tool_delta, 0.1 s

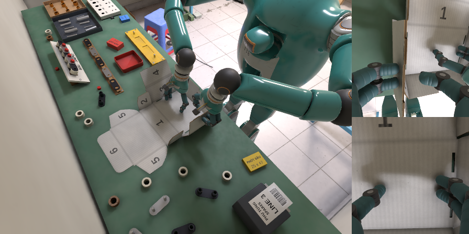R -8 731 589, -18 98 -13, -62 -1 78, 78, tips 0 -48 145, 12 47 147, -12 48 144. L 93 628 455, -18 95 24, -58 -30 76, 27, tips 0 21 129, 12 -23 131, -12 -23 131. Base. Camera 751, 0 82 57, 100 1 0

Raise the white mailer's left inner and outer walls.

R495502518502499501501t500499500i500500500m500499503 L501495505508499500497t500497500i500500500m500500500 B500500500
